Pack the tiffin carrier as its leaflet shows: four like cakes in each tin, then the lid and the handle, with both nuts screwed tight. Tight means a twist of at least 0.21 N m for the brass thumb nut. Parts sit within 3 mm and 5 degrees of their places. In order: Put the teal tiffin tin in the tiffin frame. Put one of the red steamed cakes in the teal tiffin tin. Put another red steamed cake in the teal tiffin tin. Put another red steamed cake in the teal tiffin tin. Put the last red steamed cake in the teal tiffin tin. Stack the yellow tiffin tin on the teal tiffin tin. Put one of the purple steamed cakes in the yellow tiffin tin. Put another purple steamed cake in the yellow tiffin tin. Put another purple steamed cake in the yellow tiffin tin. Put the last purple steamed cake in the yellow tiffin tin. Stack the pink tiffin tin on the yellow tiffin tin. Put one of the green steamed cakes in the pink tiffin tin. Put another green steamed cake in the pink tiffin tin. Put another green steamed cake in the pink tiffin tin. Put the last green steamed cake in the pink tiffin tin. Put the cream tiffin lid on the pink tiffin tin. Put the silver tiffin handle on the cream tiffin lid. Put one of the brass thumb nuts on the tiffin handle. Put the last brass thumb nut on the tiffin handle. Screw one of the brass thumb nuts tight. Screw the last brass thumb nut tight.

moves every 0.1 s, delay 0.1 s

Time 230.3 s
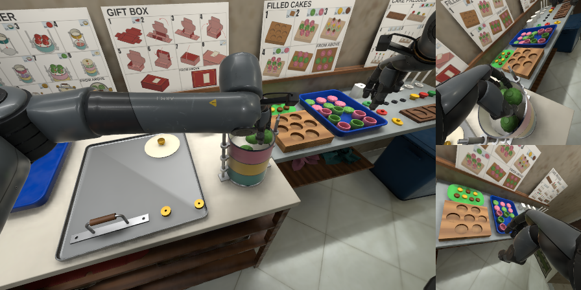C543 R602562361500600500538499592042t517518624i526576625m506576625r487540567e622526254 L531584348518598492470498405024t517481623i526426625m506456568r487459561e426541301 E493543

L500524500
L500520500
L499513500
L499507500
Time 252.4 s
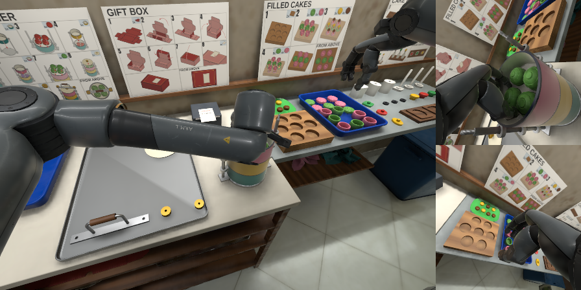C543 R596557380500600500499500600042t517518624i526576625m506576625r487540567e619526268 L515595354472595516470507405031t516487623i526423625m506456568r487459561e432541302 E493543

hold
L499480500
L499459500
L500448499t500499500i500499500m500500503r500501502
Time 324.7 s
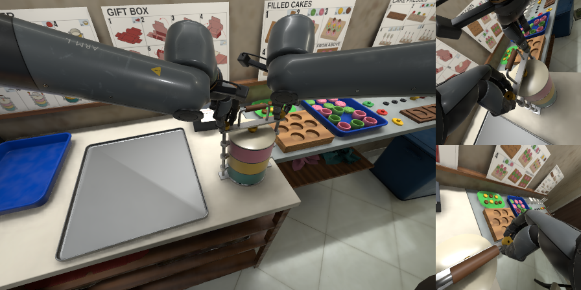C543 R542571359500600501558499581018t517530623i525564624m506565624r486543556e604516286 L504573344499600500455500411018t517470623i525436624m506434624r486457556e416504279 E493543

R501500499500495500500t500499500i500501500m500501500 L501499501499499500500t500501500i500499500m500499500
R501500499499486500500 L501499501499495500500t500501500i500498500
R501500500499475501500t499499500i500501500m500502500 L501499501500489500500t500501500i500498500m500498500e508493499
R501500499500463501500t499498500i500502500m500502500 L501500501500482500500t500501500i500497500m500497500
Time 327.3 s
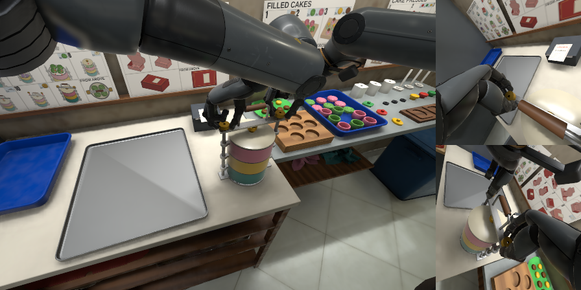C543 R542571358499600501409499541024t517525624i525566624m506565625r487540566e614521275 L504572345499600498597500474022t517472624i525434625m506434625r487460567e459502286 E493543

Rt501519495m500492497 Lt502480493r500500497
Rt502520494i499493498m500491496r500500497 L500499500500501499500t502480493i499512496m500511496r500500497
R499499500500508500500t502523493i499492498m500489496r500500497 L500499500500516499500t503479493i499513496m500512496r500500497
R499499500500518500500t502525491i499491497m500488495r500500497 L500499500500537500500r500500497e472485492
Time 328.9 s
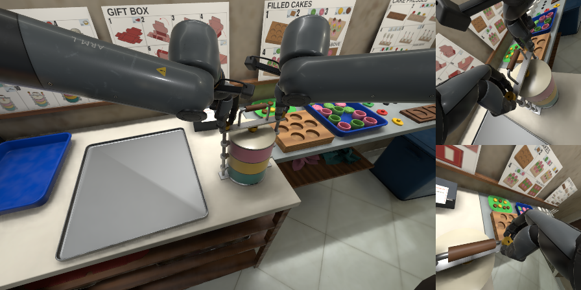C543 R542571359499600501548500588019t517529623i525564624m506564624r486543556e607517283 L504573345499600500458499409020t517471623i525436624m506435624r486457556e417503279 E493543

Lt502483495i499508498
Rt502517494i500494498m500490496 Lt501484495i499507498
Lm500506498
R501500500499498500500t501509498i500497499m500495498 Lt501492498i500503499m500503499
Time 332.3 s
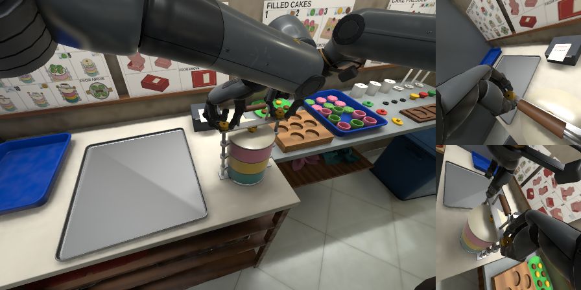C543 R542571358499600501409499541020t516528623i525565624m506564624r487540565e613521275 L504573346500600498597500474019t516470623i525434624m506435624r487459563e459502286 E493543

R499499499500523500500t502516495i500495498r500500497 L500499499501547500500t503480493i499511497m500511496r500500497
R499499500500526500500m500492497r500500497 L500499499500553499500t502481494i499510497m500510496e455488491
R499499500500530500500t502518495i499492498m500491496r500500497 L500499499500553499500t502483495i499509498m500509497r500499497
R499499500500535500500t502522493i499491497m500489495 L501499499500552499500t501485496i499508498m500508497
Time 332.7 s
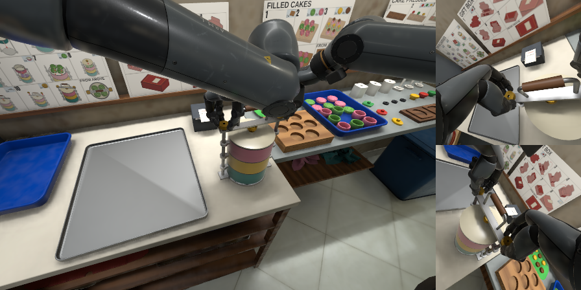C543 R543571358500600501425499566019t517528623i525565624m506564624r487540561e616522271 L504573345499600498564499423019t517470623i525435624m506436624r487459559e445497283 E493543

R499499500500540500500t503524492i499489497m500488495r500501497 L501499499500549499500t501486496i499507498e453506495
R498499500500544499500t503524492m500487495 L500499499500541500500t501487496m500507497r500499499
R499499501500548499500t503523492m500488495 L501499499500535500500t501489497i500505498m500506498
R499499501501550500500t503522493i499491497r500501499e482487524 L501499500500529499500r500499499
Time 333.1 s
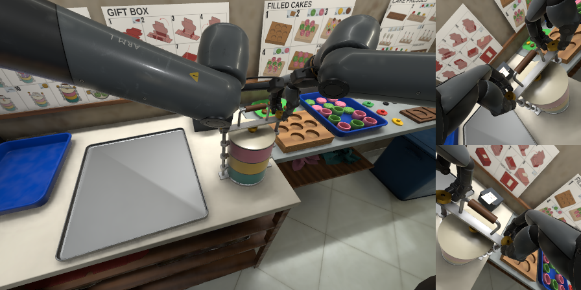C543 R542572358500600500474500597018t516529623i525565624m506563624r487541557e616522271 L504573345498600499497499400019t517471623i525434625m506436625r487458557e425499280 E493543

R499499500501550500500t503520494i499492498m500490496 L500499500500525499500t502488497
R499499500501546499500t503519494i499493498r500501499 L500499500500520499500t502486496i500506498m500507497e488506498
R500499500500536499500t503517495m500490496 L501499500500514499500t502485495i499507498
R500499500500519499500t503516495i499493498m500491496 Lt501484495m500507497
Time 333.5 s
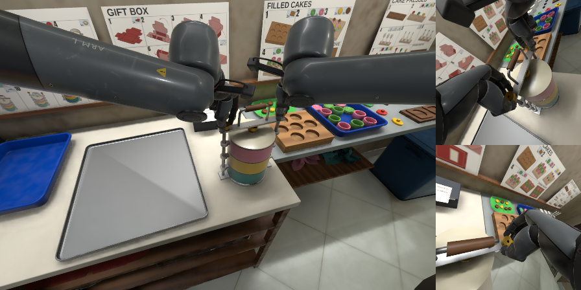C543 R542572359499600501545500589019t516529623i525565624m506563624r486542556e607516282 L504573345499600500459499409020t517471623i525435624m506436625r486457556e417503279 E493543

Rt503515496m500491497 L501499500500501500500t501483495
Ri500494499 Lt502481494i499508498m500508497
hold
R500499500499499500500t502510498i500496499m500494498 Lt501488497i500505499m500506498
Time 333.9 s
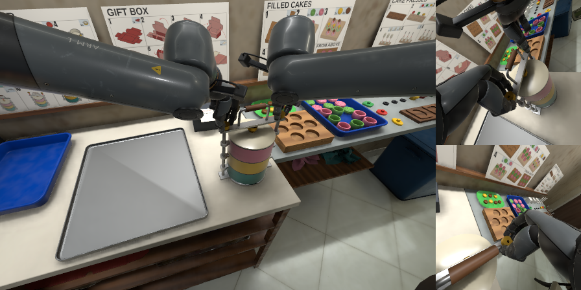C543 R542572359500600501559499581019t516528623i525565624m506564624r486543556e604515286 L504573345499600500454500411019t517471623i525435624m506436624r486457556e416503279 E493543

R500500500499497500500t500502499i500499499m500499499 Lt500497500i500501500m500501500
R500500500500492500500t500499500i500501500m500501500 L501499501500497500500t500501500i500499500m500499500
R500500500500482500500t500499500i500501500m500502500 L501499501500492500500t500501500i500498500m500498500
R500500500500471500500t500499500i500502500m500502500 L501500500499486500500t500501500i500498500m500498500
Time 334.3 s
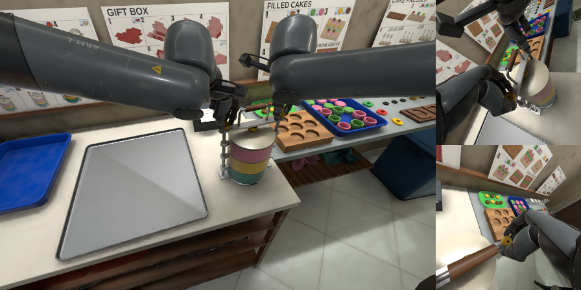C543 R542572359500600500554500584022t516527623i525566624m506564624r486543556e605516285 L504573345499600500455500411022t517473624i525434624m506436625r486457556e416503279 E493543

R500500499500459501500t500498500i500503500m500502500 L501500500499480500500t500501500i500497500m500497500
R501500499500451501500t500497500i500502500m500502500e522511469 L500500500500474500500i500499500
R501500499500449500500 L500500500500470501500t501501499e526488501
R501499499500451501500m500502500r500499505 L500501500500466501500m500498500r500501502
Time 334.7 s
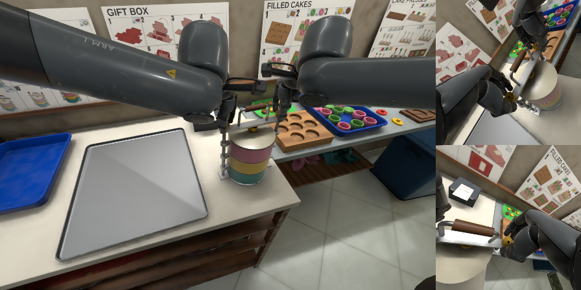C543 R542572359500600500499500600027t516525623i525569624m506567625r486543556e613520275 L504573345499600499482499402027t516475624i525432624m506432625r486457556e421501280 E493543

R501499499500456501500i500501500m500502500 L500501501500461500500t500501500i500499500r500501505
R501500500500462501500r500499505 L500500501500456500500r500503506e544493505
R500501500500467501500r500499505 L500500501500451501500r500502506
R500500500500470501500r500499505 L500500500499449501500i500499500r500501505e551503506
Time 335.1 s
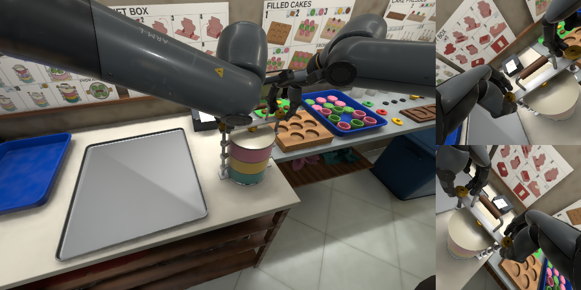C543 R542571358500600501438499578029t516523623i526569624m506570625r487541561e616522270 L504573346500600499539499408029t517476623i526431624m506431625r487459561e436497282 E493543

R501500500500474500500 L500501500499451501500r500500504
R500499500500479500500r500500502 L499501500500457501500
R499499500500486500500 L499500499500469501500
R499500500500491500500 L499500499499480501500
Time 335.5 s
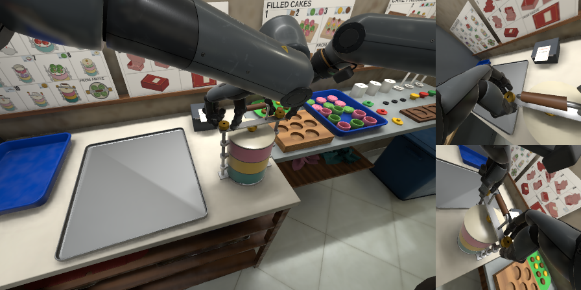C543 R542571358499600501413499548030t516523623i526569624m506570625r487540566e614521274 L504572346500600499590500456030t517476623i526430624m506430625r487460566e455499285 E493543

L500500499499490500500
hold
hold
Rm500499500 Li500499500m500501500
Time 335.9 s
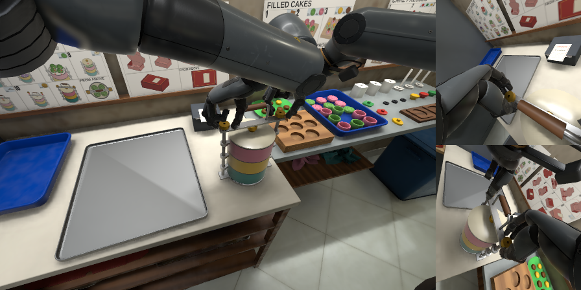C543 R542571358499600501409499541030t516523623i526569624m506570625r487541566e614521275 L504572346500600498597500474030t517476623i526430624m506430625r487460566e459502286 E493543

Rt500505500i500496500m500495500 Lt500495500i500504500m500506500
Rm500495500
Rt500505500i500496500m500495500 Lt500495500
Rt501503499i500499500m500499499 Lt500501500i500499500m500502499
Rt502514496i500495498m500494497r500500498 L500500500t501488497i500505499m500507497r500500499
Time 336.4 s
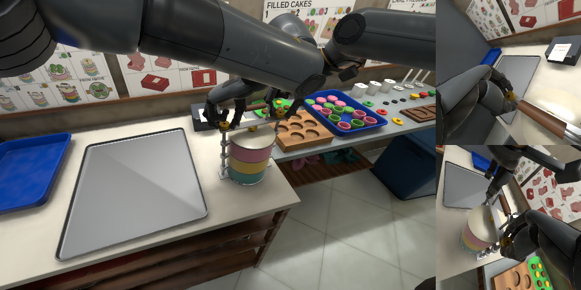C543 R542571358499600501409499541021t517527623i525565624m506565624r487541566e614521275 L504572346500600498596500474022t517472623i525433624m506435625r487460566e459502286 E493543

Rt503523492i499491497m500490495r500500497 Lt502478493i499510497m500512495r500500497
R500500500500506500500t502523492i499490497m500490496 L500500500500514500500t503474490i499512496m500514494e492492496
R499499500500517500500t503525491i499489497m500489496r500500497 L500500500501536500500t502479493i499509497m500512495r500500497
R499499500500524499500r500500497 L499499500501549500500t502485495i499507498m500511496r500500497
R499499500500527499500t502518495i499491498m500491497r500500497 L500499500500553499500t502483495i499508498r500500497e453490492
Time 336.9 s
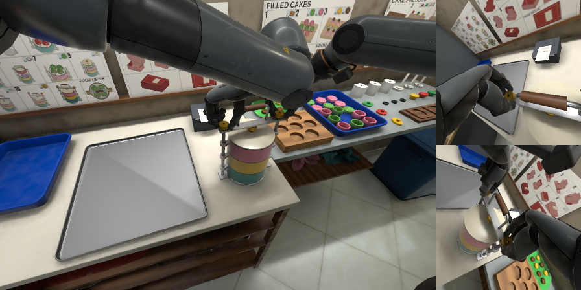C543 R542571359499600501417499556018t517530623i525564624m506564624r487541562e614522274 L504573346499600499581500442019t517470623i525435624m506435625r487460563e454499285 E493543

R499499501500531500500i499491497m500490496r500500497 L500500500500553499500t502481494i499509498m500512496r500500497
R499500501500535501500t502519494 L500499499500553499500t502479494r500500497e449502493
R499500500500540500500r500501497 L501499499500547500500t502480494m500511496
R499500500500546500500t502518494i499493498m500492497e494493508 L501500500500540500500t502482495i499508498m500510496r500499498
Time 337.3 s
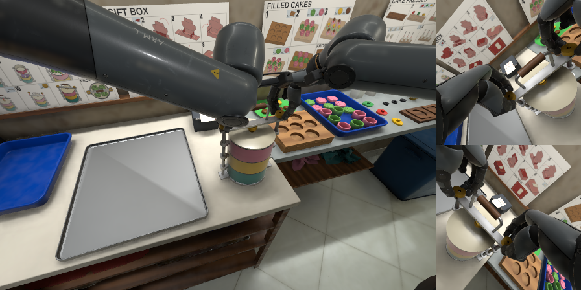C543 R542571359500600501453499588018t516529623i525564624m506564624r487541559e616522270 L504573345498600499516499401019t517471623i525435624m506436625r487460559e433497281 E493543

R500500501500549500500t502516495m500492497 L501499500500534499500t501486495i500506498m500509496
R500500501500551500500r500501499 L500499500500529499500t501487496i500504499m500508497r500499499
R500500501500550500500 L501500500500523499500t501490497i500503499m500506497r500499499
R500500500500544499500i500493498m500493497e473484529 L501499500500518499500t501491498i500502500m500506498r500499499e489505498
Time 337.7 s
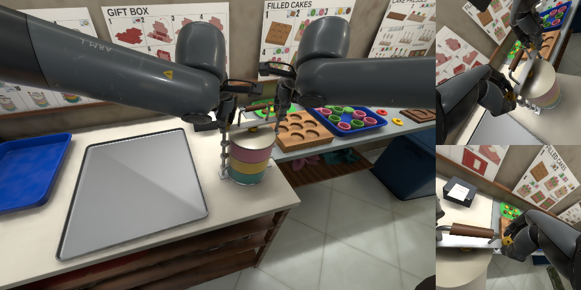C543 R542572359499600500524500597019t516529623i525564624m506564624r487542557e612519277 L504573345499600500468499405020t517472623i525435624m506436625r487459557e419502280 E493543

R500499500500532499500 L501499500500512500500t501488497i500503499r500498499
R500499500500516499500m500492497 L501499500500505500500t502485496i500505499m500508497
Lt502483495i500506498
Rt504517495m500491497 Lt502484496
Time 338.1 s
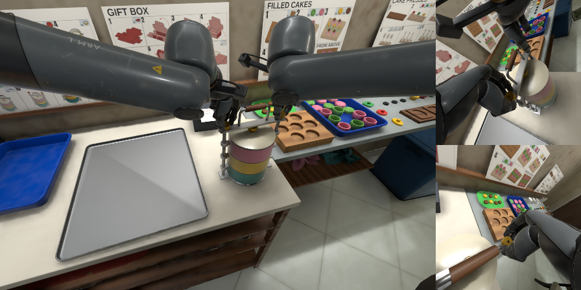C543 R542572359500600501559499581019t515529623i525564624m506564624r486542557e604514285 L504573345499600500454500411020t517472623i525435624m506436625r486457556e416503279 E493543

R501500500499500500500t503512497i500495499m500494498 Li500505499
R501500500499499500500t501506499i500497500m500497499 Lt501491498i500502499m500504498
R500500500500497500500t499501500i500499500m500499500 Lt500499500i500501500m500501500
R500500499500490500500t499500500i500501500m500501500 L501500501499496500500t500501500i500499500m500499500
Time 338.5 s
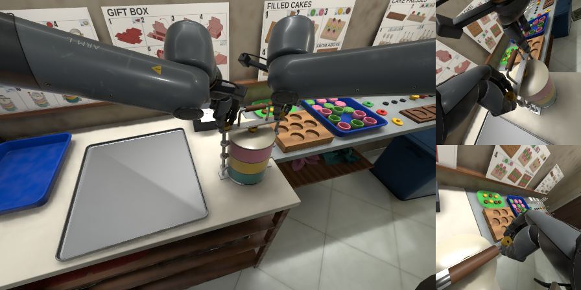C543 R542572359500600501558499581020t516528623i525565625m506564624r486542557e603514285 L504573345499600500454500411021t517472623i525435624m506436625r486457556e416504280 E493543

R500500499499479500500t499499500i500502500m500502500 L501500501500491500500t500501500i500498500m500498500
R501500499499468500500t500499500i500502500m500502500 L501500500500485500500t500501500i500497500m500498500
R501500499500457501500t500498500i500502500m500503500 L501500500500479500500t500502500i500497500m500497500
R500500499500451501500 L500500501500473500500e521489501
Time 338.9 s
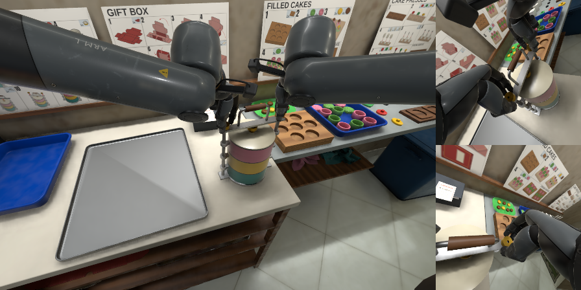C543 R542572359500600500515500599025t516526623i525567625m506568625r486542557e612519277 L505573345499600500473499404026t516475624i525432624m506433625r486457556e419502280 E493543

R501500499500449501500 L500500500500469501500m500496500r500501503
R501500500500452501500t500499500m500501500r500499502 L500500500500465501500r500501505
R501499500501458501500t501499500i500501500r500499505 L500501501500460500500i500499501r500501505e539491504
R500500500500463501500m500501500r500499505 L500501501500455500500r500501505
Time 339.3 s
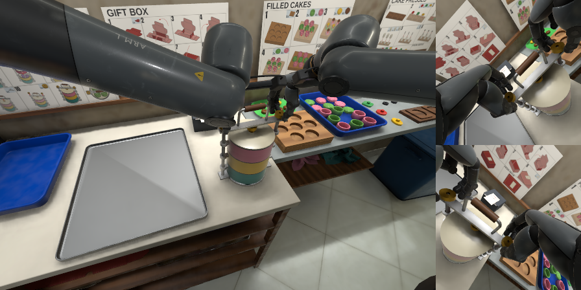C543 R542571359500600501453500588027t516525623i525568625m506569625r487542558e616522271 L504573346499600499518499402030t516476624i525431624m506430625r487458560e428498281 E493543

R500500500500467501500t501499500i500501500r500499506 L500500500499451501500i500499500m500500499r500501505
R500500500500470500500i500501500r500499505e495495508 L500500500499449501500r500501504e549504506
R500500500500475500500 L500500500500452501500r500501503
R500499500500481500500t500499500r500500502 L500500500500459501500
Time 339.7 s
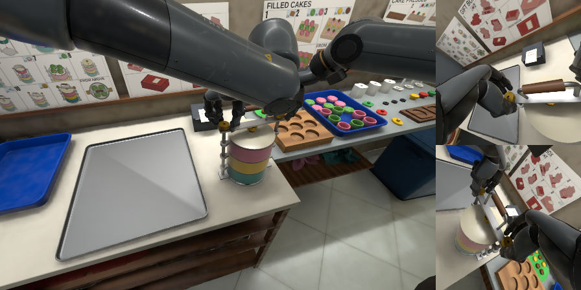C543 R542571358500600501415499553029t517524623i526570625m506570625r487540565e614521273 L504573346500600499584500446030t516477624i526430624m506430624r487459566e452498284 E493543

R500500500500487500500 L499501499499471501500
R500500500500492500500 L499501499499483500500
L499500500500493500500
hold
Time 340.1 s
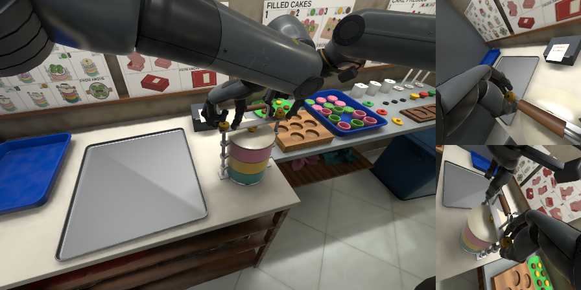C543 R542571358499600501409499542030t517524623i526570625m506570625r487540566e614521275 L504573346500600498596500473031t516477624i526430624m506430624r487460567e458502286 E493543

hold
hold
Rt500504500i500496500m500496500 Lt501495500i500504500m500504500
Rt500505500i500495500m500495500 Lt501494500
Ri500495500m500495500 Li500504500m500504500
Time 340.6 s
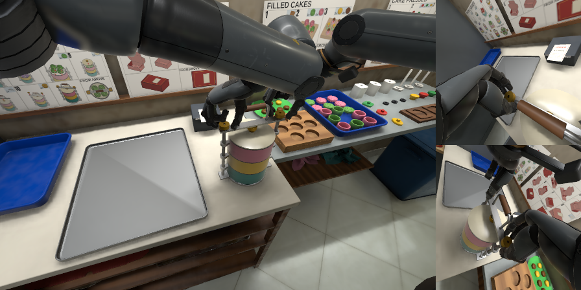C543 R542571358499600501409499542028t517524623i526569625m506569625r487540566e614521275 L504573346500600498596500473029t516476624i526431625m506430624r487460567e459502286 E493543

Rt500499500i500499500m500499500 L500499499t500499500i500501500m500501500
Rt501509498i500496499m500496498r500500499 Lt501491497i500503499m500503499r500500499
Rt502520494i499491497m500491496r500500497 Lt502482494i499508498m500507497r500500497
R500499499500504500500t503527491i499487496m500488495 L500500500500508500500m500508497
R499499500500514500500t503524491i499488496r500500497 L499499500500528500500t501483495i499509498m500509497r500500497e480488493
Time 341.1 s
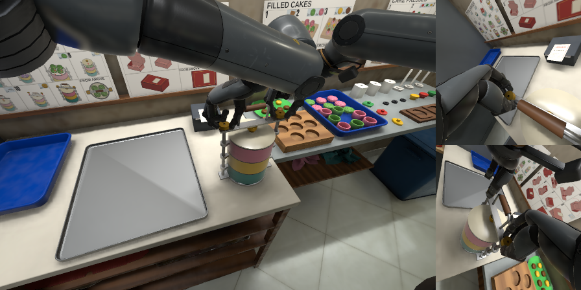C543 R542572358499600501409499542019t517529623i525564624m506564624r487540564e614521274 L504573346499600498596500471019t517469623i525435624m506434624r487460565e458502286 E493543

R499499500500522499500t503523492i499487496m500488496r500500497 L499499500500546500500r500500497
R499499500500526499500t503521493i499488496m500489496r500500497 L499499499500553500500t501482494r500500497
R499499501500529500500t502519494i499489497m500490496r500500497 L500499499500553499500r500500497e450493492
R499499500500534500500t502517495i499490498m500491497r500500497 L500499500500553499500
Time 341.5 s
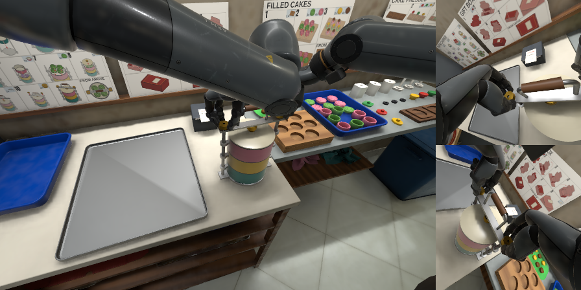C543 R542571359500600501425500566018t516530623i525564624m506564624r487540561e615521272 L504573346498600498565500424019t517470623i525436624m506435624r487460561e445497284 E493543

R499499500500539500500t502515496i499492498m500493498 L500499500500550499500r500499497e451505493
R499500501500544500500t502513497i499493498m500494498r500501498 L500499500500542499500t501483495i499507498
R499500501500548500500t502511497i500494498m500495498e490491514 L500499500500536499500
R500500501500551500500t502509497i500496498m500496498r500501499 L500499500500530499500t501485496i500506498m500507498r500499499
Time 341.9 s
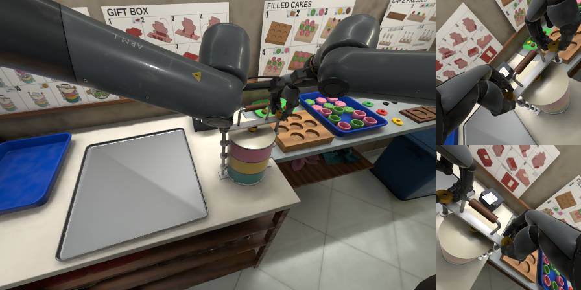C543 R542571359500600500473500596019t516529623i525564625m506564625r487541558e616521271 L504573345498600499498499400018t517470623i525436624m506434624r487459558e426499281 E493543

R500500501500551499500t502508498i500496499r500501499 L500499500500526499500m500506498r500499499
R500500501500545499500r500501499 L500499501500520499500t502486496i500505498r500499499
R500499500500537499500t502514496i500494498m500494498e475486524 L500499501500514500500t501487496r500499499e492503499
R500499500500521499500t502516496i499493498m500493498 L501499501500507500500m500505498
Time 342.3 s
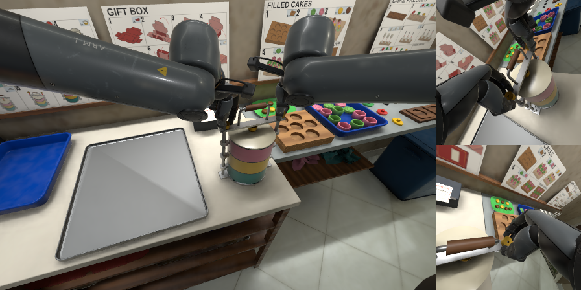C543 R542571359499600500544500590020t516528623i525564624m506564624r487542557e607516282 L504573345499600500459499409019t517470623i525436624m506434624r486458557e417503280 E493543

Rt502517496i499492498 Lm500505498
Rm500492497 Lt501485496m500506498
Rt503515496 Lt501484495i500506498
Rt502510497i500495498m500495498 Lt501488497i500504499m500505498
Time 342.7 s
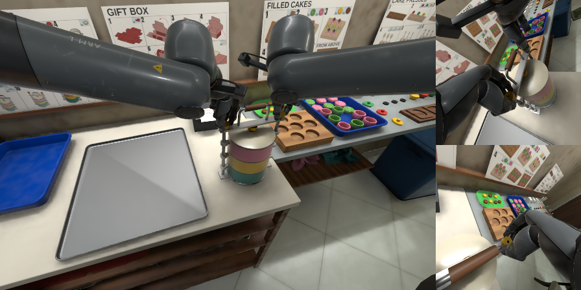C543 R542571359500600501559500581019t516529623i525564625m506564625r486542556e603514285 L504573345499600500453499412019t517471623i525436624m506435624r486457556e416504280 E493543

R500500500500498500500t501503499i500499499m500498499 Lt500497500i500501500m500501500
R500500500500493500500t500499500i500501500m500501500 L501499501500498500500t500501500i500499500m500499500
R500500499500483500500t500499500i500501500m500502500 L501499501500493500500t500501500i500498500m500498500
R500500499500472500500t500499500i500502500m500502500 L500500501500487500500t500501500i500497500m500498500
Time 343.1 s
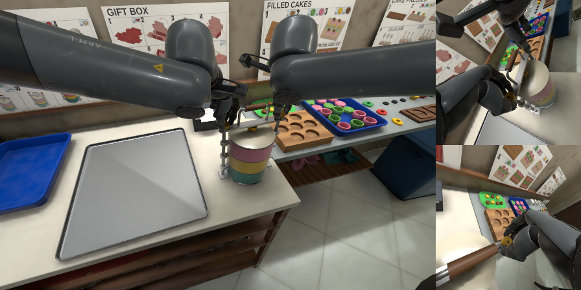C543 R542571359500600501548499588022t516527624i525566625m506566625r486542556e606515283 L504573345499600500457499409023t517474624i525435624m506434624r486457556e417503280 E493543

R500500499499460501500t500498500i500502500m500502500 L500500500500481500500t500501499i500497500m500497500
R501500499499452501500t500496500i500504500m500503500 L501500500500475500500t500501499m500498500e519490501
R502500499500449501500 L501500500500470500500
R502500499501450501500t500498500r500499502 L500500500500467500500
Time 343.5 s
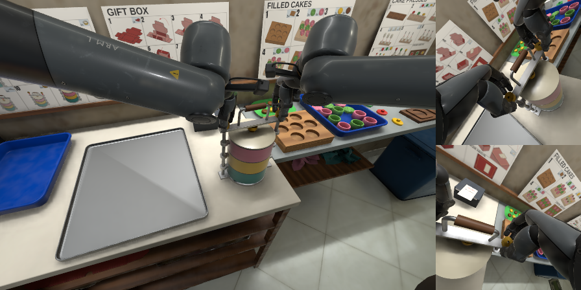C543 R542571359500600500493500600028t516524624i525568624m506569625r486542556e613519275 L504573346499600499486499401027t516475623i525432624m506431624r486457556e421501280 E493543

R500500500501455501500r500499505 L500501501500462500500t500501500r500500501e536490504
R500500500500461500500r500499505 L500500501500456501500i500499500r500501505
R500500500500466500500r500499506 L500500501499451501500m500499500e550496505
R500500500500470501500r500499505e495496507 L500500500499449501500i500498500r500501505
